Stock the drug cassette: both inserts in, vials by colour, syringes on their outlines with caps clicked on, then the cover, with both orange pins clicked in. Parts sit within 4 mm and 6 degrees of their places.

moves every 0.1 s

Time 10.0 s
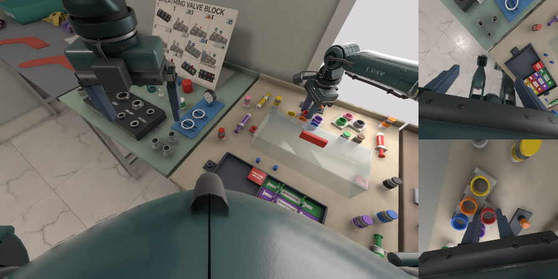C552 R585609367500600501495499600030e604542295 L466555307500600501600500499110e393513296 E500552

hold
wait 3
R500489500 L491506500500497500500
R499476499 L481513499500494500500
R494460495 L468521498500490500500
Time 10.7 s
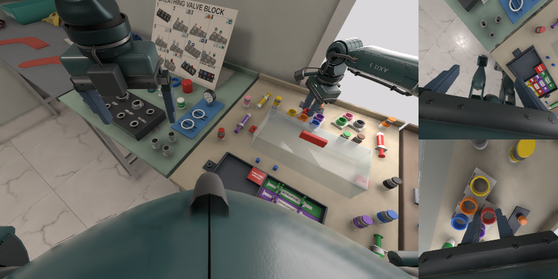C552 R585606367500600501494499600029e605540294 L464557307500600501600500502110e389515294 E500552

R487451489 L459527498500487500500
R477452480500499501500 L454532498500485500500
R467462471499498501500 L453533498500484500500e466520460
R461476464499498500500 L454532498499485501500
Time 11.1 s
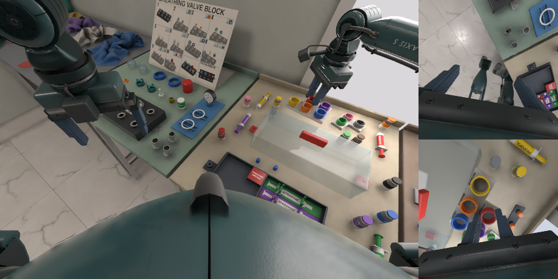C552 R576586359500600501493499600029e609533291 L445571307500600501597499524110e374525280 E500552

R456488460500498500500 L456529497499486501500
R454497458500498501500 L467523498500489500500
R453499458499498501500 L478515499500493500500
R453501457499498501500e497496503 L489507500
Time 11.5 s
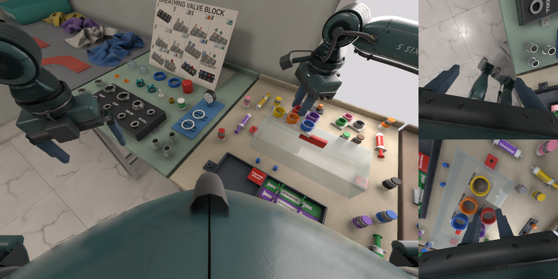C552 R561583344500600502490498600029e611532288 L431580306501600500592499539110e366531266 E500552

R453502457499497501500 L496502500500499501500
R453501457
R453501457499498501500
R452501457499498501500
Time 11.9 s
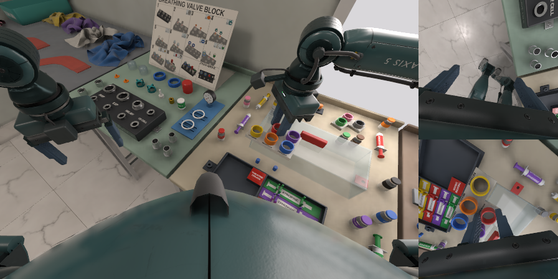C552 R539584323500600501487499599029e607530292 L429581306500600500592500540110e366531265 E500552

R453502458499497501500
R455508458e472497523
R458516460499498501500
R467529469499498501500
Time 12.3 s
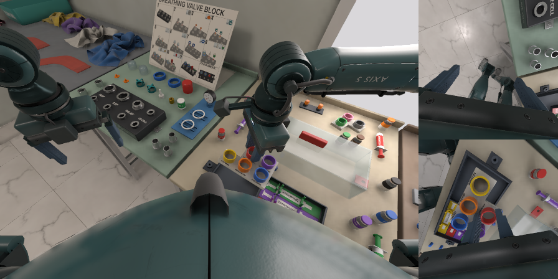C552 R521587306500600501484499599029e595530302 L429581306500600500592500540110e366531265 E500552

R477540479
R489538489
R496527496
R499514499
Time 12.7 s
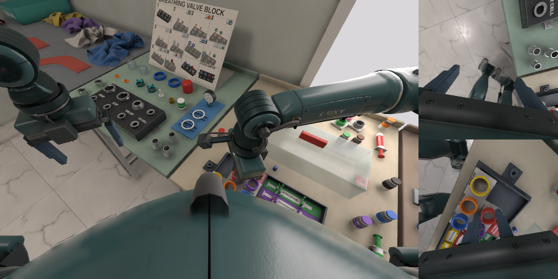C552 R514602300500600500483500598029e589538306 L429581306500600500592500540110e366531265 E500552

hold
hold
R501500500
hold
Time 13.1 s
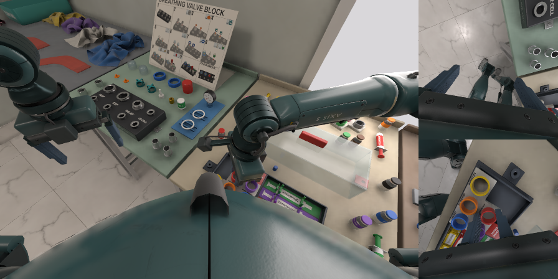C552 R514603300500600500483500598029e589539306 L429581306500600500592500540110e366531265 E500552

R501501501
R501502503
R501504503500499500500
R501504502
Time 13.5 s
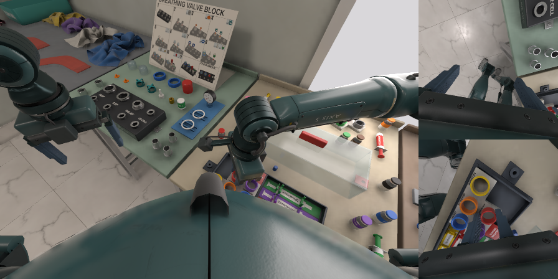C552 R515604301500600500482500598029e589540306 L429581306500600500592500540110e366531265 E500552

R501504501
R500504500
R500505500
R500505500
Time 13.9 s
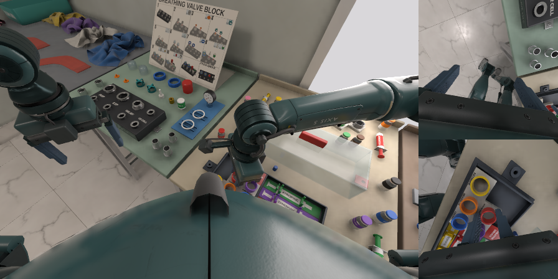C552 R515606302500600500482499598029e589541306 L429581306500600500592500540110e366531265 E500552

R500505500
R500505500
R500505500
R500504500
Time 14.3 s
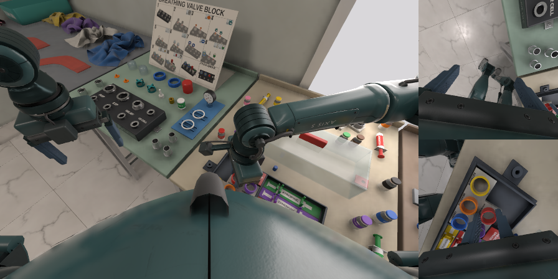C552 R515608302500600500482500598029e589542305 L429581306500600500592500540110e366531265 E500552

hold
hold
hold
R500501500500500500510
hold
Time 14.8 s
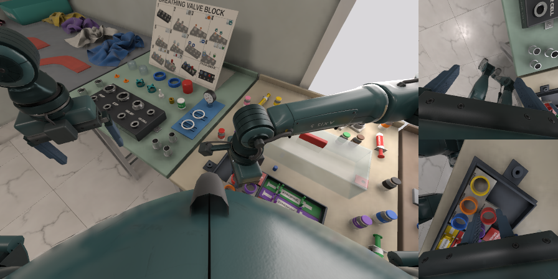C552 R515609302500600500482500598031e589542306 L429581306500600500592500540110e366531265 E500552

hold
hold
hold
hold
R501489500
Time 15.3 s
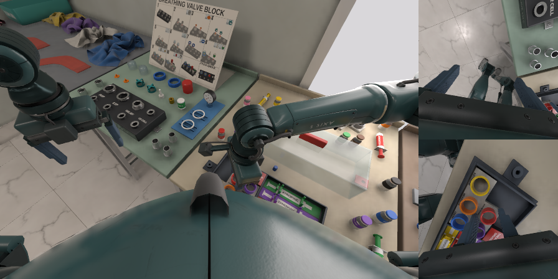C552 R515609301500600500482500598039e589542306 L429581306500600500592500540110e366531265 E500552

R502476501500501500500
R508462505500505500500
R516455510500509500504
R530461518500517500500e531475480
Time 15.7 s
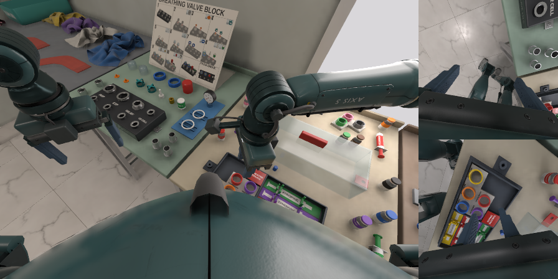C552 R520592304500600501491499600043e593535303 L429581306500600500592500540110e366531265 E500552

R543474524500524500500
R551487528500528500500
R554496530500529499500
R554502530500529499500
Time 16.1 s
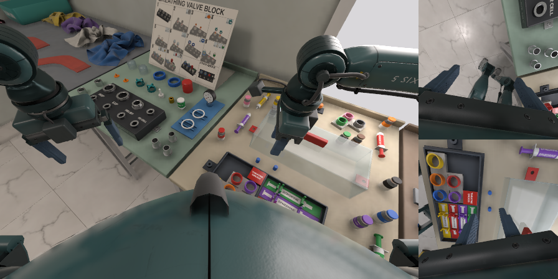C552 R541587316500600501531500595043e609531290 L429581306500600500592500540110e366531265 E500552

R554502530500529499500
R555502530500530500500
R555501530500530500500e516501477
R554501529500530499500e511499483
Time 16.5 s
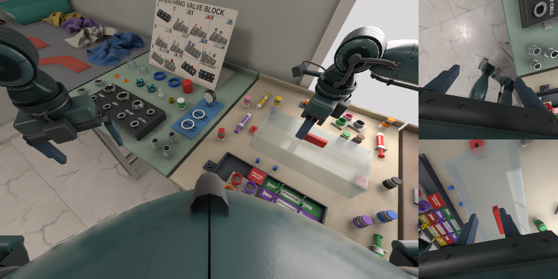C552 R563588329499600500569500573043e618533279 L429581306500600500592500540110e366532265 E500552

R554501529500530499500e507499488
R555502530500530499500e505500491
R554502530501529499500
R553501530501529499500
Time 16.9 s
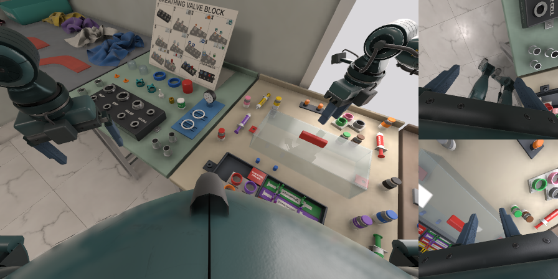C552 R586588341500600500593500536043e621533274 L429581306500600500592500540110e366531265 E500552

R553501529501529499500
R554501530500529499500
R552504529500528499500
R544516525501525499500
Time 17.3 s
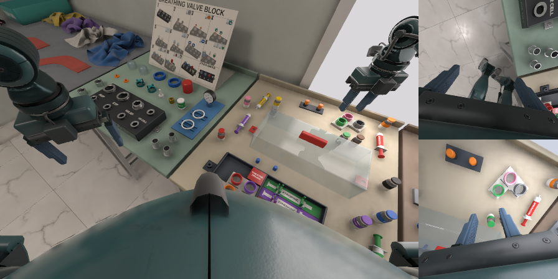C552 R606589352500600499600500499043e619534278 L429581306500600500592500540110e366531265 E500552

R535528519501519499500
R520530512501511499500
R507524506
R500513502 L500500500
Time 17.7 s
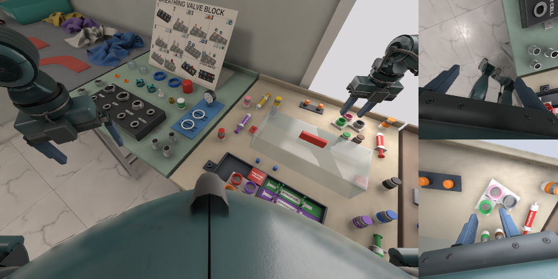C552 R616601358500600500598500480043e616538283 L429581306500600500592500540110e366531265 E500552

R499505500500500500500
hold
hold
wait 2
R498505502
